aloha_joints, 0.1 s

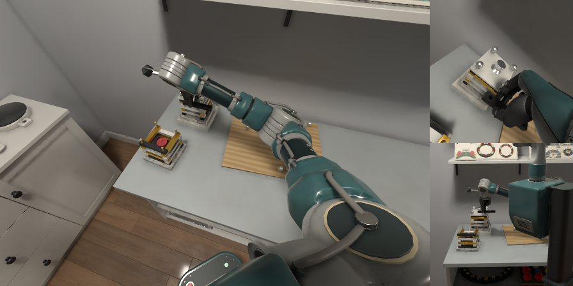R joints 57 32 -50 90 23 -103 74, 641 -193 209, -1 0 -100, 75 -66 0, 13, tips 16 33 124, 21 61 126, 3 59 125, -10 40 66, -21 39 60. Torso joints 760. Base. Head -26 54. Camera 120 -36 672, 53 -26 -81, -44 -90 0
[1.002, 0.551, -0.872, 1.572, 0.401, -1.791, 1.293, 0.13, 0.016, 0.033, 0.124, 0.021, 0.061, 0.126, 0.003, 0.059, 0.125, -0.010, 0.040, 0.066, -0.021, 0.039, 0.060, 0.760, 0.000, 0.000, 0.000, -0.459, 0.936]

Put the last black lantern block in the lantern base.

[1.049, 0.417, -0.909, 1.507, 0.359, -1.849, 1.341, 0.00, 0.017, 0.051, 0.118, 0.020, 0.053, 0.124, 0.004, 0.052, 0.122, -0.010, 0.041, 0.067, -0.021, 0.039, 0.060, 0.760, 0.000, 0.000, 0.000, -0.459, 0.936]
